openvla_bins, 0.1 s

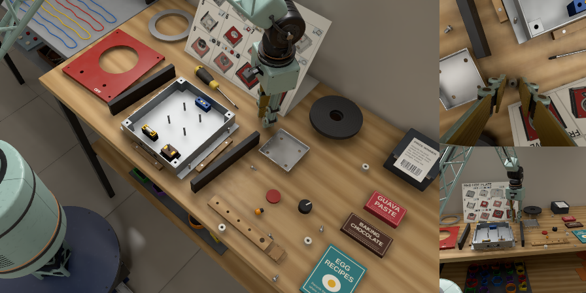R 135 -90 1153, 0 55 84, -31 -80 52, 30. Base. Camera 947, 0 -55 -84

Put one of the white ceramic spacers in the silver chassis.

128 128 128 128 128 128 43 128 128 128
